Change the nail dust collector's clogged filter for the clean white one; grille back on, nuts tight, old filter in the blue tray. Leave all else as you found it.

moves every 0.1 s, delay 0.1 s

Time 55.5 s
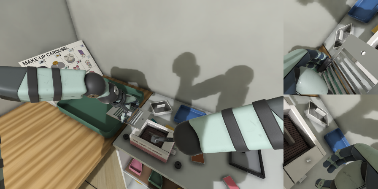C541 R533619319500600500538500593021t513522605i520556605m505555606r492534555e560522272 L484611352501600500450500413081t513519599i518405601m504406603r490406600e420534292

R463503527500507500500t500501500m500501500 L470495517e487507497
R470503522500506500500m500502501r500500501 L482496511501500501500
R480502515501504501500m500501500 L493497504
R487500509501503501500
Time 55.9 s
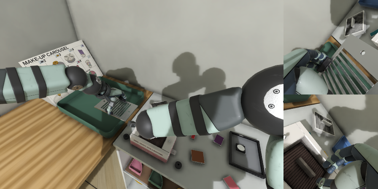C541 R518621331501600499548500588019t513524604i520555605m505555605r492534556e544529278 L470609360500600500450500413081t513518599i517405601m503406603r489405599e413537290

R494499503 L501499498
hold
R501500499
hold
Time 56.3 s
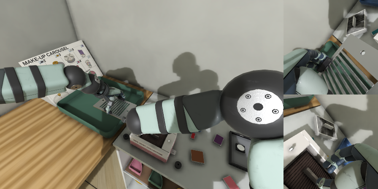C541 R513621334500600500550500586019t513524604i520555605m505555605r492534556e539531279 L469609360500600501450500413081t513518599i517405601m503406603r489405599e413537290

hold
hold
R502499499 L502498498
R503499500 L503498498t497482504i500514504r501503501
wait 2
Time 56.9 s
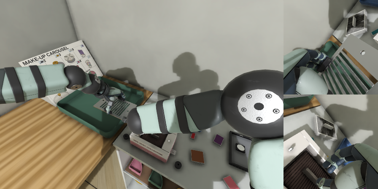C541 R514621334500600500550500586019t513524604i520555605m505555605r492534556e540531279 L470609360500600501450500413081t513518599i518405601m503406603r490405599e413537290

hold
R500506498
R500512498
R501517498
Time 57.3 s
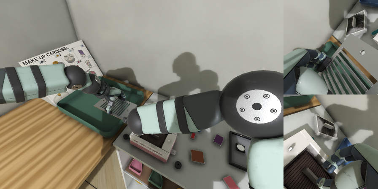C541 R514623334500600500550500586019t513524604i520555605m505555605r492534556e539531280 L470609360500600501450500413081t513517599i518404600m504405603r490405599e413537290

R501518499
R501517499 Lt497484505r501505502
R500513499t500502500i500498500m500498500
R500507499t500505500i500495500m500495500
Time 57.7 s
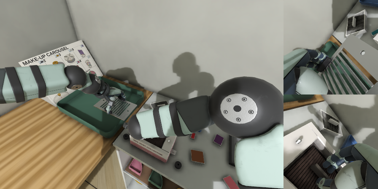C541 R514630334500600500550500586019t513524604i520555605m505555605r492534556e538536282 L470609360500600501450500413081t512518599i518405601m504406603r490405600e413537290

Ri500495500
Rt500505500i500494500m500495500 Lt500482505i499512504m500507501
Rt500504500i500494500m500495500
Rt500504500i500494500m500495500
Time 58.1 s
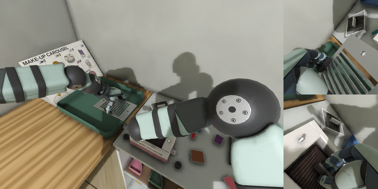C541 R514631334500600500550500586008t513529605i520550606m505550605r492534556e537537283 L470609360500600501450500413081t512519599i518406601m504406603r490406600e413537290

Rt500505500i500499500m500499500
Rt500505500i500500499
Rt500504498i499495498m500496498r500500499
Rt501511495i498490497m499491496r500500498
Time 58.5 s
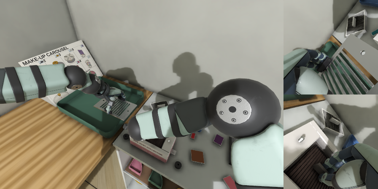C541 R514631334500600500550500586003t513532605i520549606m506549606r492534556e537537283 L470609360500600501450500413081t512518599i518405601m504406603r490406600e413537290

Rt502518491i497486495m499487494r500500497
Rt502521491i497486495
Rt502521491r500500498
Rr500500498
R500498498r500500498
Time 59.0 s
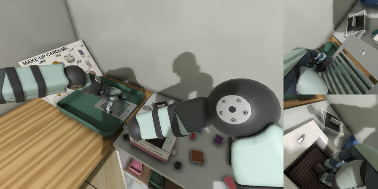C541 R514631334500600500550500586001t513533604i520546606m506546605r492534553e537537283 L470609360500600501450500413081t512518599i518405601m504406603r490406600e413537290

R500491498r500500498
R500483498
R501476498r500500498e506490495
R501472498
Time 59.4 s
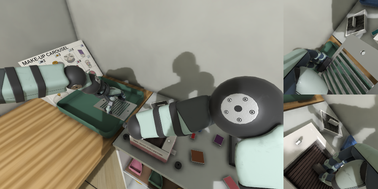C541 R514628334500600500550500586001t513533604i520546606m506546605r492534550e538535282 L470609360500600500450500413081t512518599i518405601m504406603r490406600e413537289

R501467499 Lt500483505i500514504r499505502
R503466500t503521490r500501498
R510473504
R519482511500501500500
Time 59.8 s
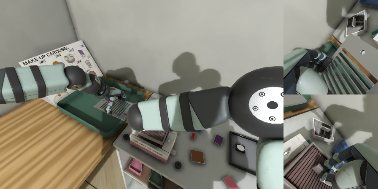C541 R514617334500600500550500586000t513533604i520545606m507546605r492534549e541529278 L470609360500600501450500413081t513519599i518405601m504406603r489406600e413537290

R531491520
R542497527r500501499
R549500531 Lt498483505i500513504r501505501
R552500533
